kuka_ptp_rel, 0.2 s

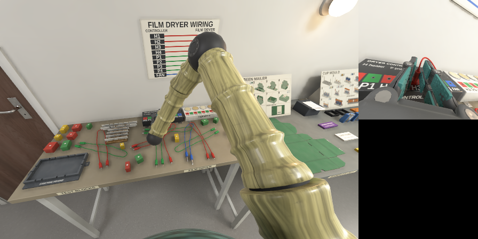R joints 118 3 23 107 27 87 154, 880 -129 81, 94 -35 -3, -35 -94 0, 18. Torso joints 599. Base. Head -17 38. Camera 133 -25 610, 75 -23 -61, -29 -96 0

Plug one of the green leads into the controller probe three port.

PTP_REL {A1 0.60, A2 0.01, A3 0.35, A4 1.13, A5 0.32, A6 0.67, A7 -0.02}
GRIP(27.7)
